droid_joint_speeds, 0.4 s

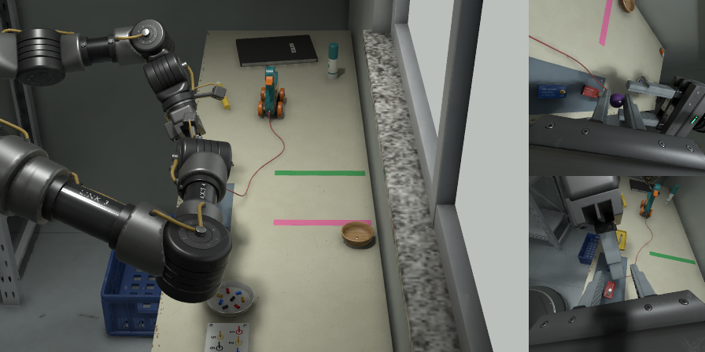R joints 53 66 -59 124 -40 -16 -121, 529 -253 128, 57 56 -60, 82 -46 34, 47. L joints 70 -18 -48 39 -75 -11 -88, 543 -238 119, -13 -72 -68, -56 -51 65, 24. Torso joints 695. Camera -373 -1381 1103, 56 60 -57, 72 -69 -1

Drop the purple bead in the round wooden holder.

[-0.01, -0.10, -0.02, -0.08, 0.01, -0.03, -0.05, 0.58, 0.00, 0.00, 0.00, -0.01, 0.00, 0.00, -0.01, 0.82, 0.000]
